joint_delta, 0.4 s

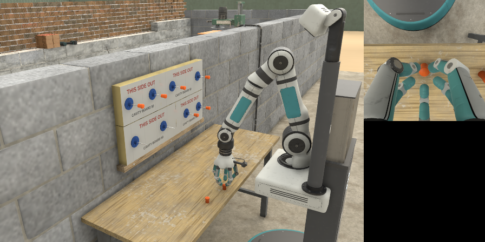R joints -15 9 145 0 26 -21, 359 79 47, 0 0 -100, 81 58 0, 34, tips 0 -25 146, 24 -8 146, 15 20 147, -15 20 147, -25 -8 146. Torso joints 453. Base. Camera -205 1345 882, 50 -79 -35, -85 -53 -2

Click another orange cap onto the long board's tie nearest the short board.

R499558496499447500467t500510498i488504497m492489497r508490497l511503497 B500500500
